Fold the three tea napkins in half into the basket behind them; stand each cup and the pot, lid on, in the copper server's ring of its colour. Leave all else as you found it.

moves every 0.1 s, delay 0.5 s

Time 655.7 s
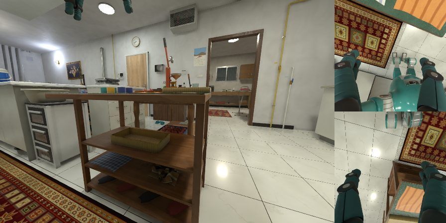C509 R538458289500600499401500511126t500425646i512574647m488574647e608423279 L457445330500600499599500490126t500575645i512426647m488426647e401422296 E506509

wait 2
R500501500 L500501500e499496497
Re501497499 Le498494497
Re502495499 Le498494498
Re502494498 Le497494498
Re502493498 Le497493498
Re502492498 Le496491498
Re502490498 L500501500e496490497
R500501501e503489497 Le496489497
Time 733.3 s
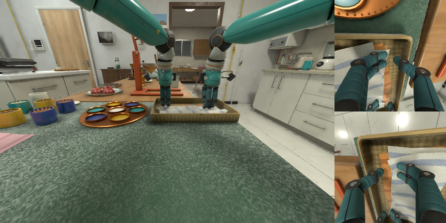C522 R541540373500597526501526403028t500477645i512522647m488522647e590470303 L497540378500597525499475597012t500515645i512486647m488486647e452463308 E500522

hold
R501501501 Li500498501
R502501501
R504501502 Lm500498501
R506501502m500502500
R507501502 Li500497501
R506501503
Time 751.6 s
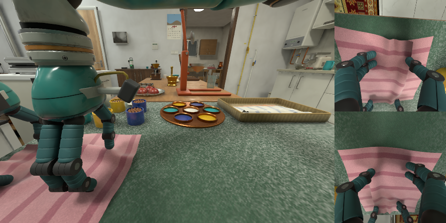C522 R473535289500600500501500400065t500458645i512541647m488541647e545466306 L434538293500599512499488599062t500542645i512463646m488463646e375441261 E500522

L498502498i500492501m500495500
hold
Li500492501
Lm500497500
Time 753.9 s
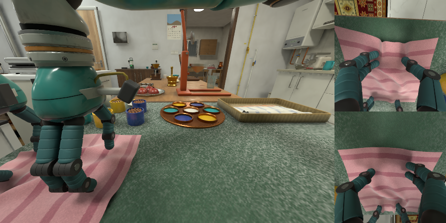C522 R473535289500600500501500400065t500458645i512541647m488541647e545466306 L434538293500600499499501600048t500533645i512468646m488468646e380435266 E500522

hold
hold
Lt500495500i500504500m500505500
hold
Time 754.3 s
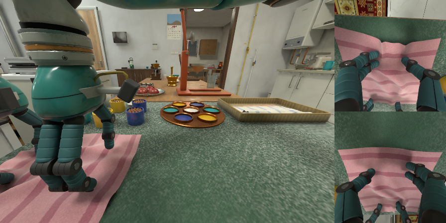C522 R473535289500600500501500400065t500458645i512541647m488541647e545466307 L434539293500600499499501600047t500533645i512468646m488468646e380437266 E500522

hold
Lt500499500i500504500m500505500
Lt500501500i500504500m500505500
hold
Li500504500m500505500
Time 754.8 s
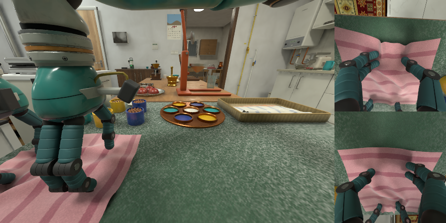C522 R473535289500600500501500400065t500458645i512541647m488541647e545466307 L434539294500600500499500600045t500532646i512469646m488471646e379437266 E500522

Li500504500m500505500
Li500504500m500505500
Li500505500m500506500
Li500504500m500501500
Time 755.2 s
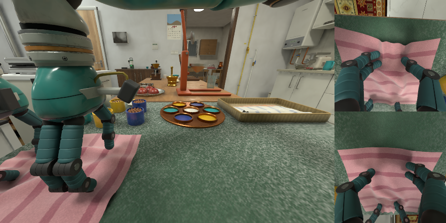C522 R473535289500600500501500400065t500458645i512541647m488541647e545466307 L434539293500600500499500600043t500533646i512471646m488475647e379437266 E500522

Li500504501
Lt500499500i500504500
Li500505500
Li500506500
Lt500497499i500503499m500503499
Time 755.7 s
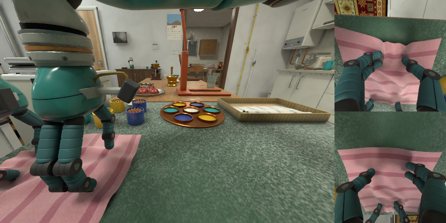C522 R473535289500600500501500400065t500458645i512541647m488541647e545466307 L434539293500600499499501600040t500534646i512476646m488476647e379437266 E500522

Lt500482496i500513496m500513496
Lt500470489i500522491m500523491
Lt500467486i500527489m500526490
Lt500476488i500521491m500521491
Lt500484494i500516495m500515495
Lt500484493i500516494m500515494
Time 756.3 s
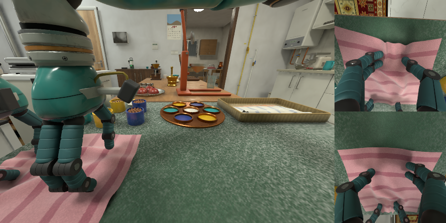C522 R473535289500600500501500400065t500458645i512541647m488541647e545466307 L434539293500600499499501600033t500529645i512479646m488480646e379437266 E500522

Lt500482492i500517493m500516494
Lt500481490i500518491m500517492
Lt500480489i500519491m500518491
Lm500518491
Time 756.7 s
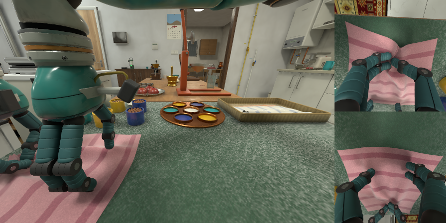C522 R473535289500600500501500400065t500458645i512541647m488541647e545466306 L434539293500600499499501600000t500509639i512495642m488495641e379437266 E500522

Lt500479488i500520490
R499503501500498500500 Lm500518491
R499506501500497500500 Lt500478488m500519490
R499508501500497500500
R498507501500497500500 Li500520489
R499505501
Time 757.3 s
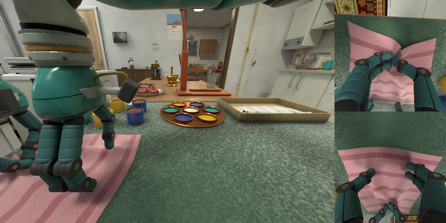C522 R473535289500600500501500400065t500458645i512541647m488541647e545466307 L434539293500600499499501600000t500510641i512496643m488496643e379437266 E500522

R500504501
R500504500
R499504500 Lt500477487
hold
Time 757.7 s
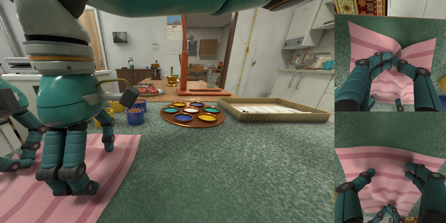C522 R473538289500600500506500400065t500458645i512541647m488541647e544467306 L434539293500600499499501600000t500510641i512496644m488497643e379437266 E500522

hold
Rt500505500i500495500m500495500
hold
Rt500505500 Li500521489
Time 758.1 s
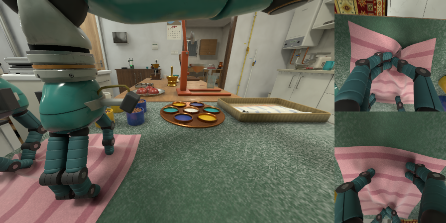C522 R473539289500600500506500400065t500458645i512541646m488540646e544468306 L434539293500600499499501600000t500510641i512496644m488497643e379437266 E500522

Rt500505500i500495500m500495500
Rt500505500i500495500 Lm500519490
Rt500505500m500495500
Rt500505500i500495500 Lm500519490
Rt500505500i500495500m500495500
Rt500505500 Lt500477486
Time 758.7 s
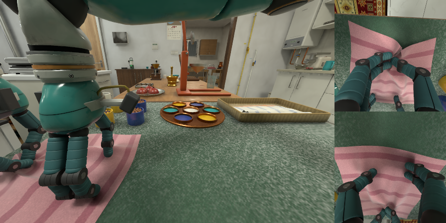C522 R472539289500600499506499400058t500463645i512538646m488538646e544468306 L434539293500600499499501600000t500510642i512497644m488497643e379437266 E500522

Rt500505500i500495500m500500501
R500502503501500500500t500505500i500499500 Lm500519489
Rt500505500
Rt500505500i500502500m500499500
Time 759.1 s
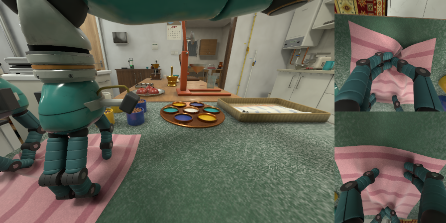C522 R472539289500600499506499400051t500469646i512537646m488537646e544468306 L434539293500600499499501600000t500510642i512497644m488498644e379437266 E500522

R500503501t500505500m500499500
Rt500505500
Rt500505500
Rt500505500
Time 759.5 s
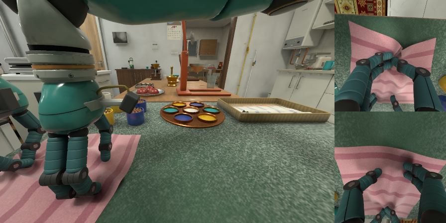C522 R472539289500600499507499400044t500475646i512534647m488538647e544468306 L434539293500600499499501600000t500510642i512497644m488498644e379437266 E500522

Rt500505500
Rt500505500
Rt500505500
Rt500505500
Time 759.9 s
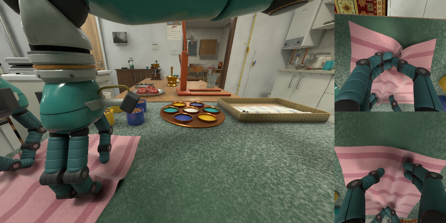C522 R472539289500600499507499400039t500480646i512535646m488539647e544468306 L434539293500600499499501600000t500510642i512497644m488498644e379437266 E500522

Rt500505500
Rt500505500
Rt500506500
Rt500506499m500499500
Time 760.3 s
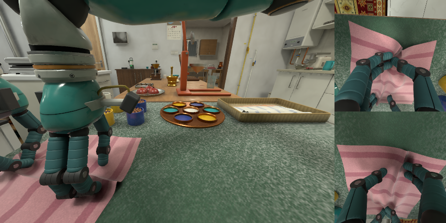C522 R472539289500600499507499400033t500486646i512535646m488538647e544468306 L434539293500600499499501600000t500510642i512497644m488498644e379437266 E500522

Rt500506499m500499500
Rt500509496i500493499m500493499
Rt500519489i500482497m500482497
Rt500527480i500473493m500472494
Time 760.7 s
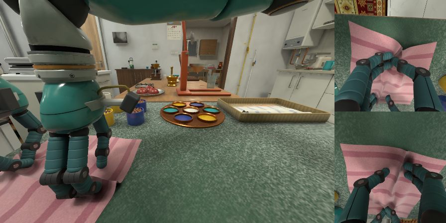C522 R472539289500600499507499400028t500491646i512535646m488539647e544468306 L434539293500600499499501600000t500510642i512497644m488498644e379437266 E500522

Rt500524482i500475493m500472493
Rt500516489i500480494m500479494
Rt500511493i500482494
Rt500511492i500480493m500481494
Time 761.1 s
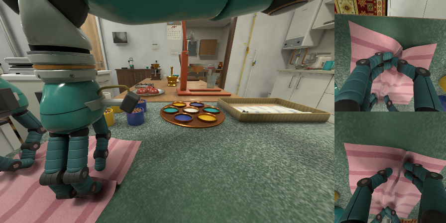C522 R472539289500600499507499400019t500500644i512534646m488538646e544468306 L434539293500600499499501600000t500510642i512497644m488498644e379437266 E500522

Ri500479492m500480493
Ri500479492m500480493
hold
hold
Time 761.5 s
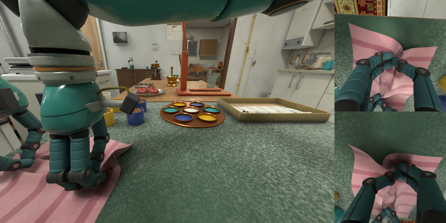C522 R472540290500600500506500400000t500515636i512522645m488523645e544468306 L434539293500600499499501600000t500510642i512497644m488498644e379437266 E500522

R501500500 L499501501
R501497501500501500500m500480492 L499498501e497503497
R501492503t500513490i500479491 L500493501i500521488e496503495
R501487504500502500500 L499488501t500477486e495501492
R500482505500503500500 L500483501t500485492i500513493m500514493
R501479507500503500500 L501479501m500514492
R501475509500502500500 L501475502t500485491i500510495m500515492
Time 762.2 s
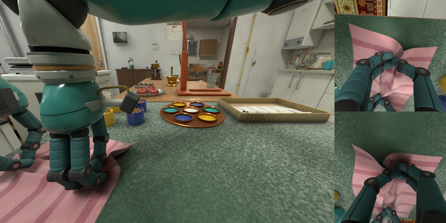C522 R472539290500600500506500400000t500514637i512521645m488523645e544468306 L434538293500600499499501600000t500510642i512497644m488498644e379438266 E500522

R502474510 L501473502t500508507i500492507m500496505
R502474510 L501474504i500488507m500493505
R502485505 L501485503t500506506
Lt500503503
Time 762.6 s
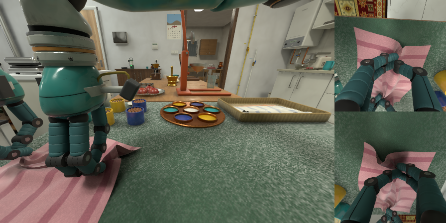C522 R473533292500600500502500400000t500514637i512521645m488523645e546464307 L434532294500600499499501600000t500501638i512508639m488503641e377437261 E500522

Lt500505502i500494502m500499500
R500500500 L500500500t500507502i500493502m500498500
hold
Lm500499500
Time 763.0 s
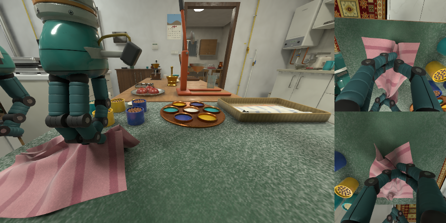C522 R473522296500600500501500400000t500513637i512521645m488523645e547459307 L434521295501600499499501600000t500502642i512505644m488500645e376435258 E500522

Lt500507502
Lm500498501
Li500492503
Lt500507502
